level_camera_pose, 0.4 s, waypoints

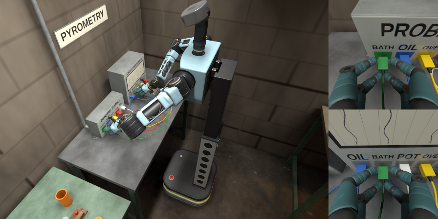R -210 1061 1286, -71 63 31, 40 0 92, 26, tips 19 -21 131, 19 21 131, -19 9 131, -19 -9 131. L -374 1061 904, -71 63 31, 40 0 92, 26, tips 19 21 131, 19 -21 131, -19 -9 131, -19 9 131. Base. Camera 1988, -1 70 71, 100 1 0
R448765571429563531540500592026t500500500i500500500m500500500r500500500 L406765476429563531540500592026t500500500i500500500m500500500r500500500 B500500500

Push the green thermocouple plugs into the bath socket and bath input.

R443765573429563532541499591026m500483491r500519489 L401765478429564531540500592026m500517491r500483491
